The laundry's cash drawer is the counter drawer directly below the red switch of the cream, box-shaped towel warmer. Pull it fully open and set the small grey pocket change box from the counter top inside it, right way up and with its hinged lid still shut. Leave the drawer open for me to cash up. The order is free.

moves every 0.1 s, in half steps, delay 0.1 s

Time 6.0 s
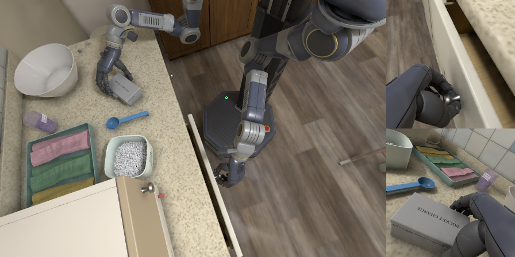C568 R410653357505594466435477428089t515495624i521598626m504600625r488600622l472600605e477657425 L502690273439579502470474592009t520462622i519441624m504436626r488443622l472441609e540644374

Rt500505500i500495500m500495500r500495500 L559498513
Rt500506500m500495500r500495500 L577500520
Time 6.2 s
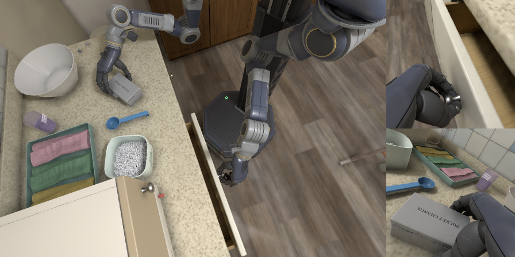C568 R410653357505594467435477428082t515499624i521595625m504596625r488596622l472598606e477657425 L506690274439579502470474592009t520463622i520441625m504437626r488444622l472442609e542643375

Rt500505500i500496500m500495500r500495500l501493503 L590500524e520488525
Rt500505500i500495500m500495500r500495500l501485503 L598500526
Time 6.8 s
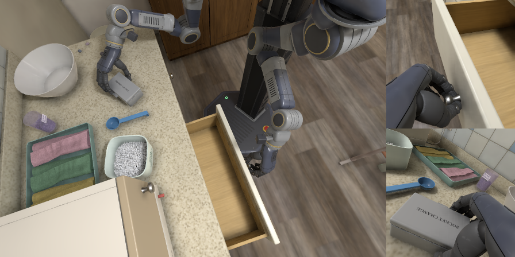C568 R410653357505594466435477428073t515502624i521591625m504589625r487589622l472583609e477657425 L532690283438579502470474592009t520463622i520441625m504437626r488444622l472442609e547639383

Rt503545492i499477499m501488499r501494500 L598500526e509504500
L599500528e508508493
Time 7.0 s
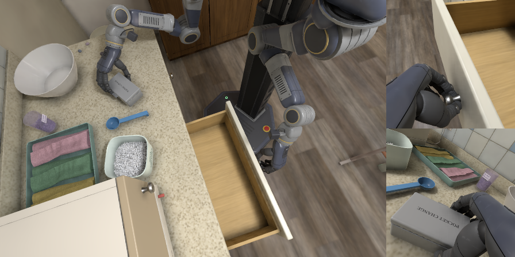C568 R410653357505594467435478428070t515505624i521590625m504590625r487590622l472587609e477657425 L542690286438579502470474592009t520463622i520441625m504437626r488444622l472442609e547638384

Rt502543490i500475498m501486498r501493500l500498500 L597500527e506514485
L588500523
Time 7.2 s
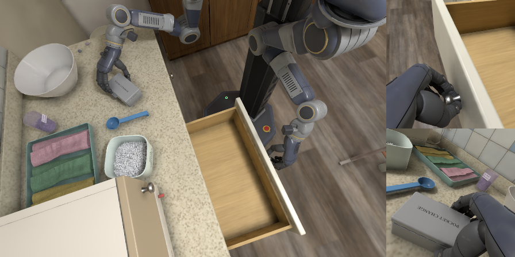C568 R410653357505594467435478428069t516506625i521590625m504590625r487590622l472587609e477657425 L552690289438579502470474592009t520463622i520441625m504437626r488444622l472442609e548638384

L574500519
L555500513
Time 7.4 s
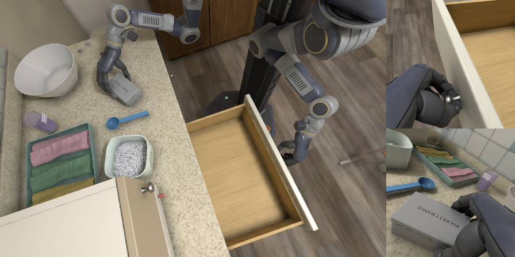C568 R410653357505594467435478428068t516506624i521590625m504589625r488589622l472586609e477657425 L560690292439579502470474592009t520463622i520441625m504437626r488444622l472442609e548640383

R502496499 L541500508
R502488499 L530500504
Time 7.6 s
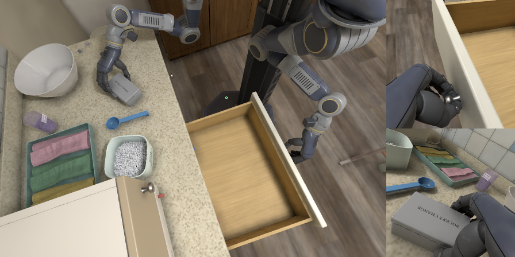C568 R410653357505594467435478428068t516506624i522590625m504589625r488589622l472585609e477657425 L566690294439579502469474592009t520463622i520441625m504437626r488444622l472442609e549641381

R504478500 L525500505
R504464500 L522500504
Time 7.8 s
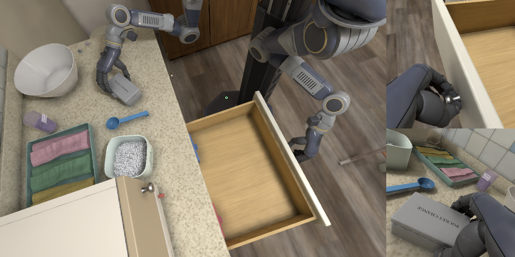C568 R410652357505594467435478428068t516506624i522590625m504589625r488589621l472585609e476656425 L569690295439579502470474592009t520463622i520441625m504437626r488444622l472442609e549642381

R504456500 L522500502
R504454500
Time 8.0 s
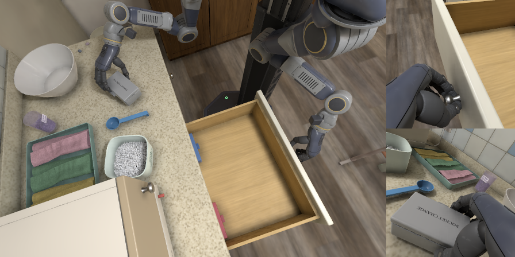C568 R410649357505594467435477428068t516506624i522590625m504589625r488589621l472585609e473656426 L570690295439579502470474592009t520463622i520441625m504437626r488444622l472442609e549642380

R504456500
R504464500
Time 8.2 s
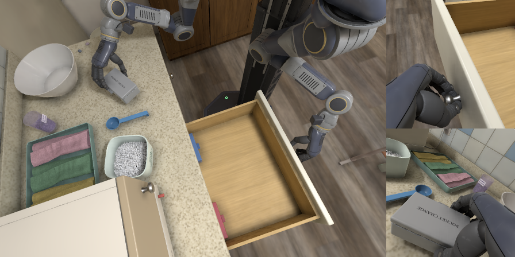C568 R410644357505594467435478428068t516506624i522590625m504589625r488589621l472585609e469654427 L570690295438579502470474592009t521463622i520441625m504437626r488444622l472442609e550643380

R504474500
hold
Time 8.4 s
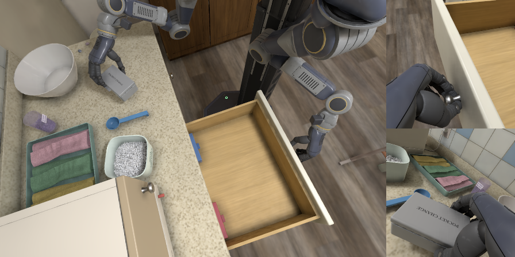C568 R410640357505594467435478428068t516506624i522590625m504589625r488589621l472585609e466652428 L570690295438579502470474592009t521463622i520441625m504437626r488444622l472442609e550643380

Rt500543491
hold
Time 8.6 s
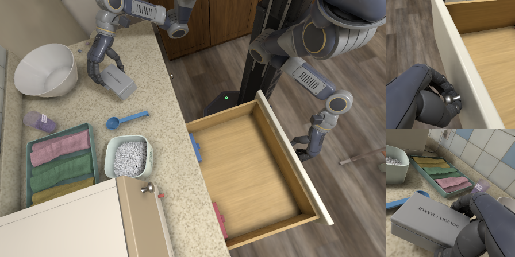C568 R410639357505594467435478428068t516506624i522590625m504589625r488589621l472585609e465652429 L570690295438579502470474592009t521463622i520441625m504437626r488444622l472442609e550643380

hold
hold
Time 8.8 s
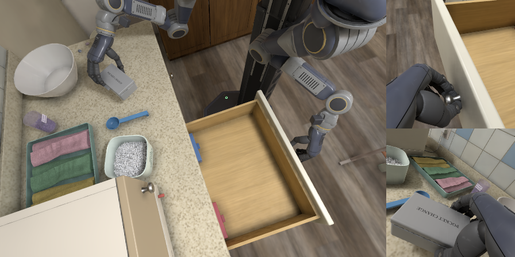C568 R410639357505594467435478428068t515506624i522589625m504589625r488589621l472585609e465652429 L570690295438579502470474592009t521463622i520441625m504437626r488444622l472442609e550643380

hold
R505496502
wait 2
R506494499 Lt499469485i500518492
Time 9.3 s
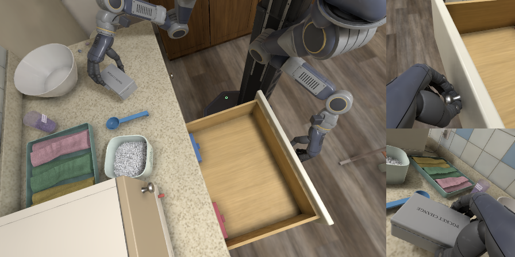C568 R410639357505594467435477428068t515506624i522589625m504589625r488589621l472585609e465652429 L570690295438579502470474592009t521463622i520441625m504437626r488444622l472442609e550643380

R513486495 L511500499t499484494i500509497m500506498
R521476489500498500500 L508498498t499500500i499500500m500499500
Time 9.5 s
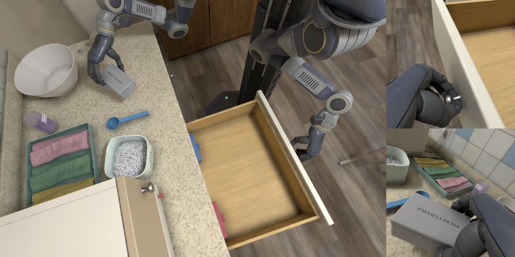C568 R410639357505594467435478428068t515506624i522589625m504589625r488589621l472585609e465652429 L571690295439579502470474592009t522463623i521441625m504437626r488444622l472442609e550643380

R532462480t503543491e472484506 Lt499502500i499498500m500498500r500498500l500498500
R543448470500498500500 Lt500503500i499497500m500497500r500496500l500496500
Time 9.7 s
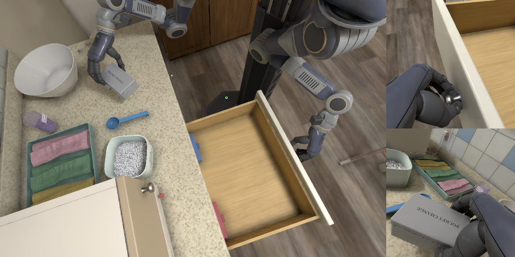C568 R413636355505594467435478427068t515506624i522589625m504589625r488589621l472585609e463651429 L571690295439579502470474592011t521464623i520440625m504436626r488444622l472442609e550643380

R556436461 Lt500503500i500497500m500496500r500495500l500495500
R565430456500498500500 L507500501t498510501i500491500m500492500r500491500l499488500
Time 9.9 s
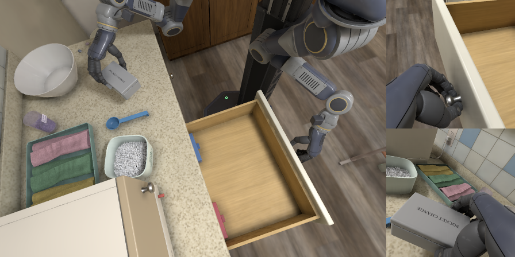C568 R417630351505594467436478427068t515506624i522589625m504589625r488589621l472585609e459649429 L571690295438579502470474592015t522466623i520438625m504434626r488441622l472439609e550643380

R574438448500496500500 L507500501t495522501i501481500m500486499r500480500l500482501
R582452442 L507498501t493528500i501480500m500485499l501480500
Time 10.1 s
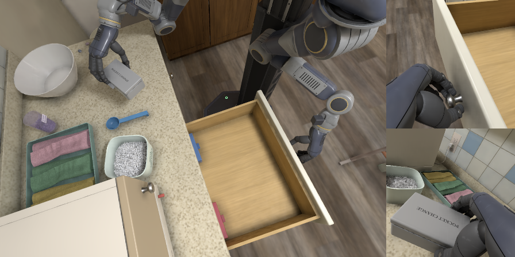C568 R425622346505594467436478426068t515506624i522589625m504589625r488589621l472585609e452645427 L571690295438579502470474592026t521472624i520432625m504429626r488435622l471432609e550643380

R587470437499496498500e449468452 L511496503t495517500r500487500l501486500
R590486435499496498500e462474446 L517492507t498505500i500495500r500491500l501492499
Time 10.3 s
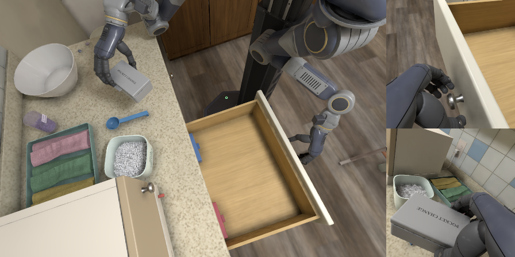C568 R434618340505594467437478425068t515506624i522589625m504589625r488589621l472585609e445640422 L572689295438579502470474592057t516490624i521418625m504418625r488422622l472418610e550643379

R590494435498496501500e471478434 L523486513
R591498437498496501500e476478422 L526480518r500497500
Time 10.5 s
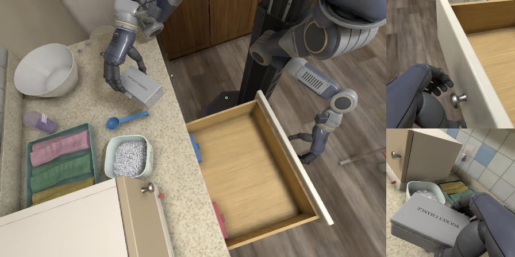C568 R443617333506594467438478424068t515506624i522589625m504589625r488589621l472585609e440637417 L574688296438578502470474592062t515492624i521416625m504416625r488417622l472414609e550643379

R590498435499496498500e479474411 L528476526
R589498434499496498500e487470405 L528470530
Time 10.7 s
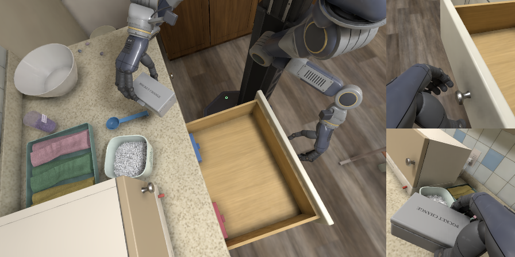C568 R453617326506594467440477424068t515506624i522589625m504589625r488589621l472585609e437635408 L576686298438578502470474592061t515491624i521415625m504416625r488415622l473413609e550644378

R589498434500496500500e497468402 L527470533
R589498434500496500500e509468399 L526472531
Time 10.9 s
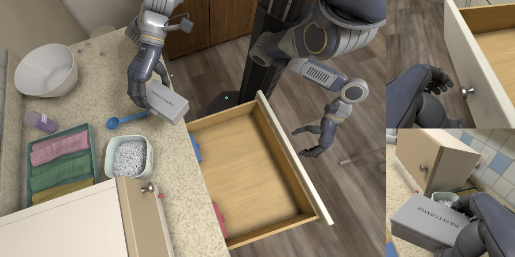C568 R463617318507594467441478423068t515506624i522589625m504589625r488589621l472585609e436631398 L579683302438579502470474592061t515491624i521415625m504416625r488415622l473413609e550644378

R591498433499496498500e518470399 L520478525501500502500
R591498433497496499500e527472403 L514484517
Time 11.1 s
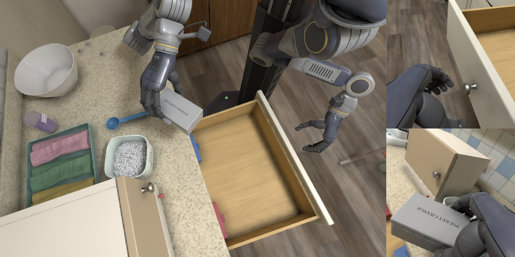C568 R472617311508594467442478422068t515506624i522589625m504589625r488589621l472585609e437628386 L582680305438579502470474592061t515491624i521415625m504416625r488415622l473413609e549644377

R589498434498496501500e537472409 L507492510
R587498435500496500500e545472414
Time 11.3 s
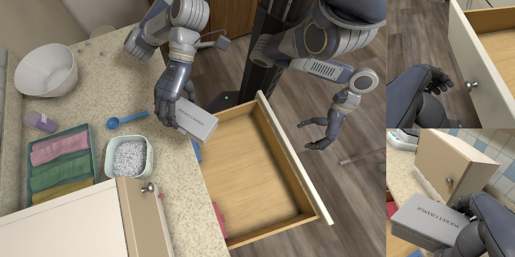C568 R482617303508594467443477421068t515506624i522589625m504589625r488589621l472585609e440625376 L583678307438578502470473592061t515491624i521415625m504416625r488415622l473413609e550645377

R587500435500496500500e549474423
R588504436497496499500e554476432
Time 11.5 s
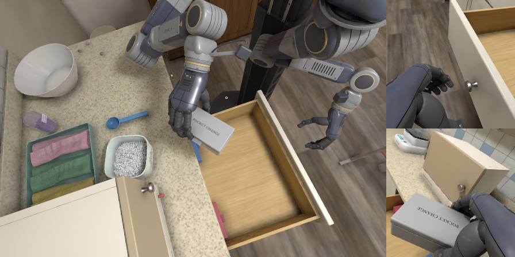C568 R491617296508594468444478420068t515506624i522589625m504589625r488589621l472585609e444621366 L583678307438578502470473592061t515491624i521415625m504416625r488415622l473413609e550645377

R585516438497496499500
R578536442499496498500
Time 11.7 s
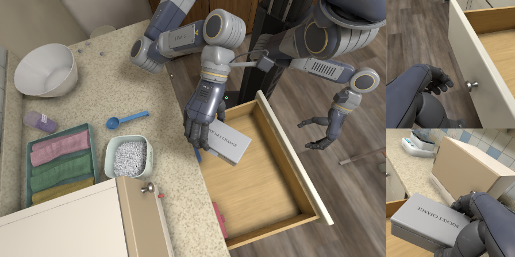C568 R501618289509594467445477420068t515506624i522589625m504589625r488589621l472585609e450618358 L583678307438578502470473592061t515491624i521415625m504416625r488415622l473413609e550645377

R565560451500496500500
R552580463498496501500e532526496
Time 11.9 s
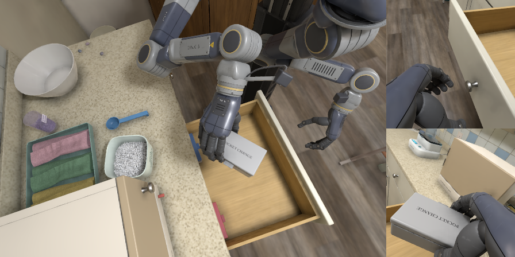C568 R509623282509594468446478419068t515506624i522589625m504589625r488589621l472585609e457618354 L583679307438578502470473592061t515491624i521415625m504416625r488415622l473413609e550645377

R536596474e517536511
R521604484499498498500e511544524
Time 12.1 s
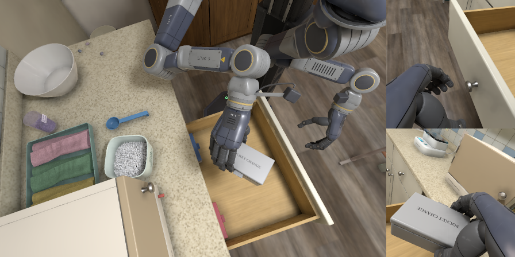C568 R515633278509594468447477418068t515506624i522589625m504589625r488589621l472585609e461621353 L583679307438578503470473592061t515491624i521415625m504416625r488415622l473413609e550645377

R511608494e506548533
R504610500e502546538
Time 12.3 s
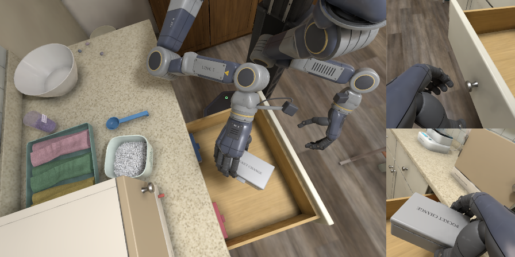C568 R517644276510594468448478418068t515506624i522589625m504589625r488589621l472585609e462625355 L583678307438578503470473592061t515491624i521415625m504416625r488415622l473413609e550645377

R501610502e502542538
R499608503e505540534
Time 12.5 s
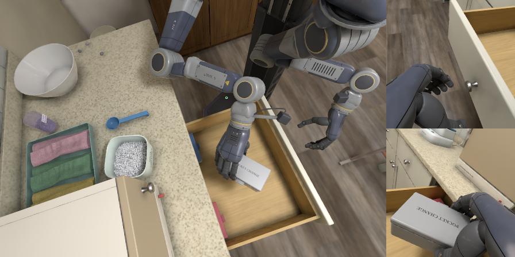C568 R517657276510594468448478418068t515506624i522589625m504589625r488589621l472585609e463630358 L583678307438578503470473592061t515491624i521415625m504416625r488415622l473413609e550645377

R497608504500498500500e506536533
R500604504e511532528
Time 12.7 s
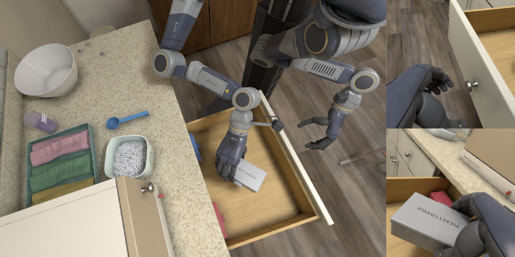C568 R517669276510594468448478418068t515506624i522589625m504589625r488589621l472585609e463634362 L583679307438578503470473592061t515491624i521415625m504416625r488415622l473413609e550645377

R500592504e511524521
R502576504e513518516
